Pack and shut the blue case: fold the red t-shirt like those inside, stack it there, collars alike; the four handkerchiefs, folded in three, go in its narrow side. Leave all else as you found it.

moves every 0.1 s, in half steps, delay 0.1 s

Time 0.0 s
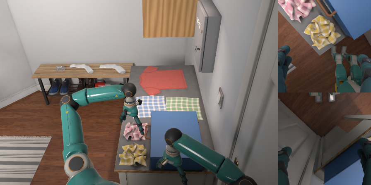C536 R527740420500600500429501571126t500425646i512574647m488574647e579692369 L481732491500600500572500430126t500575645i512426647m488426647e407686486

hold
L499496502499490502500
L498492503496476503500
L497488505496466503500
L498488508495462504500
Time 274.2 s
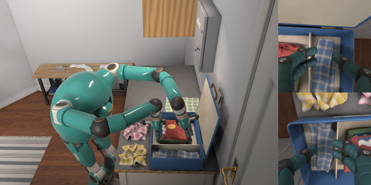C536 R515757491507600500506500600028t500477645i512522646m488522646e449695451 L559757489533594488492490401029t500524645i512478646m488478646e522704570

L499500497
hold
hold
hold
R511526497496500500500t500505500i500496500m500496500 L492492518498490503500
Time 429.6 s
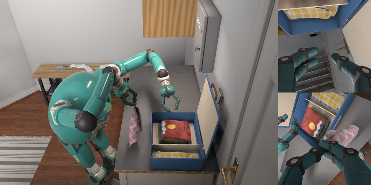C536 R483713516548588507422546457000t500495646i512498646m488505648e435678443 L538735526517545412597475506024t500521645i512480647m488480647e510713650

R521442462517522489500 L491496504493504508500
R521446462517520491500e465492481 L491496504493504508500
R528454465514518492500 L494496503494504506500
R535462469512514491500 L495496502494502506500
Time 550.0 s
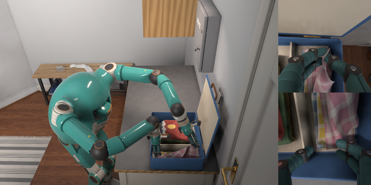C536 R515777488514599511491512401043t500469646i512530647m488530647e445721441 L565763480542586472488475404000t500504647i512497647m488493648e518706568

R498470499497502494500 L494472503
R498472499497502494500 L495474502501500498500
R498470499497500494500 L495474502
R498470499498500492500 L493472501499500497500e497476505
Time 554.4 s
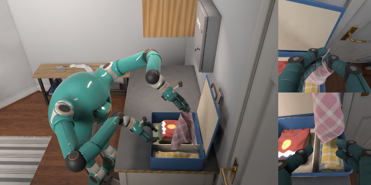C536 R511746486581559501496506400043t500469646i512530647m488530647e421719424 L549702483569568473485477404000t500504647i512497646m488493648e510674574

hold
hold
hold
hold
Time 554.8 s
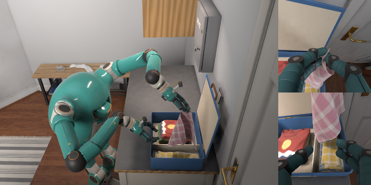C536 R511746486581559501496506400043t500469646i512530647m488530647e421719424 L549702483569568473485477404000t500504647i512497646m488493648e510674574

hold
hold
hold
hold
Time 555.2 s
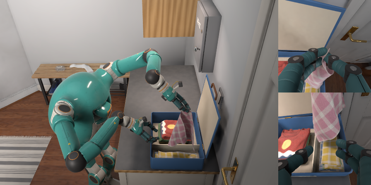C536 R511746486581559501496506400043t500469646i512530647m488530647e421719424 L549702483569568473485477404000t500504647i512497646m488493648e510674574

hold
hold
hold
hold
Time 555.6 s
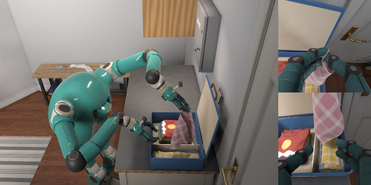C536 R511746486581559501496506400043t500469646i512530647m488530647e421719424 L549702483569568473485477404000t500504647i512497646m488493648e510674574

hold
hold
hold
hold
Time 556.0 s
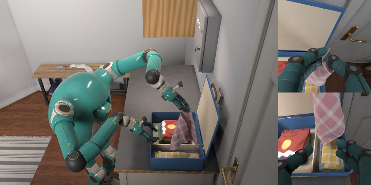C536 R511746486581559501496506400043t500469646i512530647m488530647e421719424 L549702483569568473485477404000t500504647i512497646m488493648e510674574

hold
hold
hold
hold
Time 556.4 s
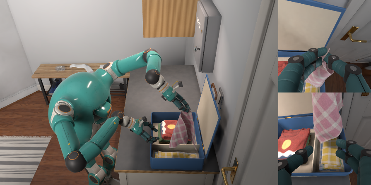C536 R511746486581559501496506400043t500469646i512530647m488530647e421719424 L549702483569568473485477404000t500504647i512497646m488493648e510674574

hold
hold
hold
hold
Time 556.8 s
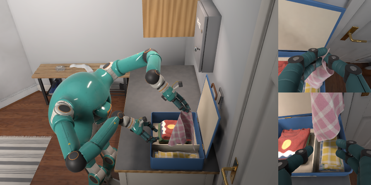C536 R511746486581559501496506400043t500469646i512530647m488530647e421719424 L549702483569568473485477404000t500504647i512497646m488493648e510674574

hold
R500498500498496499500 L500494504501512503500
R499496497497492496500 L497488510501524503500
R499496497496490495500 L498486512501530503500
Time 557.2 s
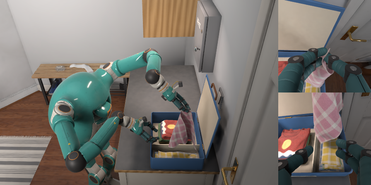C536 R511746486581558501497506400043t500469646i512530647m488530647e421719424 L549701483567568471482477404000t500504647i512497646m488493648e510674575

R499496497495490497500 L496488511501530503500
R499494497495490497500 L497486510500530500500e511500543
R500494496497490496500 L497486510498530499500e510500544
R499494497497490496500 L498486512498530499500
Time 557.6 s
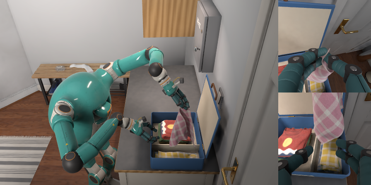C536 R510745485582556505505502400043t500469646i512530647m488530647e418718423 L548698486559569457461477411000t500504647i512497646m488493648e513674585

R499494497496490495500 L498486512498530499500
R501496498497490496500 L498492512500530500500
R502496497499490497500 L496492511502528501500
R500496496501488498500 L496490511502528501500
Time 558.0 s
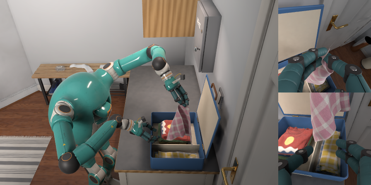C536 R510744485583554510512500401043t500469646i512530647m488530647e414717421 L547696488548568445443477421000t500504647i512497646m488493648e515676593

R499496497502488497500 L496490511501530503500
R499496497502488497500 L498492512499530502500
R499496497501488498500 L499494513500530500500
R499496497499488497500 L497492514498530499500
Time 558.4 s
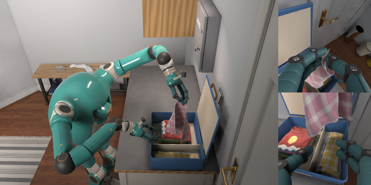C536 R510743484583552518521500402043t500469646i512530647m488530647e410717420 L546694490535569436427477435000t500504647i512497646m488493648e517679598

R500494496500488496500 L495492513498530499500
R501496498502488497500 L498492512500528500500
R501496498501488498500 L498494512502530501500
R500496496501490498500 L496496511502530501500
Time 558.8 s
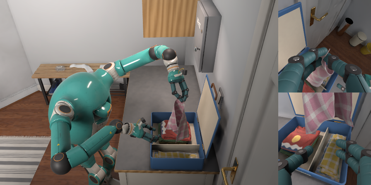C536 R510742484582551526530500405043t500469646i512530647m488530647e407715419 L545692493521568430415477453000t500504646i512497646m488493648e519682602

R500494496502490497500 L496498511502530501500
R499496497502488497500 L496496511500530500500
R499496497501488498500 L496496511500530500500
R501496498499488497500 L498496512497530501500
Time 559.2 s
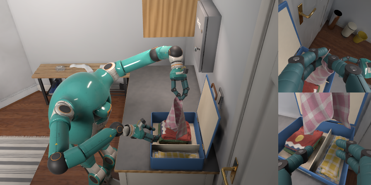C536 R510741483581549533537500407043t500469646i512530647m488530647e404714419 L544691496504569427407477472000t500504646i512498646m488493648e520685602

R501494498500488496500 L498498512497528501500
R500496496502488497500e491486500 L499498511500528500500
R500496496501488498500 L497496510503530499500
R499496497501488498500 L499500511503530499500
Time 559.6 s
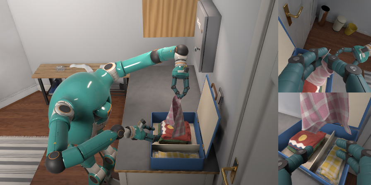C536 R510740483579547540546500411043t500469646i512530647m488530647e402711418 L543691498489568427403477493000t500504646i512498646m488493648e521688600

R502496497502488497500 L499498511501528498500
R502496497502488497500 L499498511500528500500
R500496496501490498500 L499498511500530500500
R499496497501490498500 L499498511499530502500
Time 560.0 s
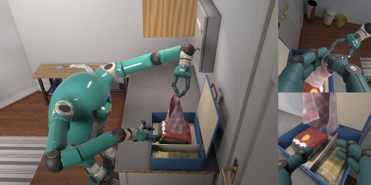C536 R511739482576545548553500415043t500469646i512530647m488530647e401710418 L542690501474569432404477514000t500504646i512498646m488493648e521688594

R499496497502490497500e496504500 L497498510497528501500
R501496498 L499500506497516501500
R501498498501498498500 L499500502500506500500
R499504502
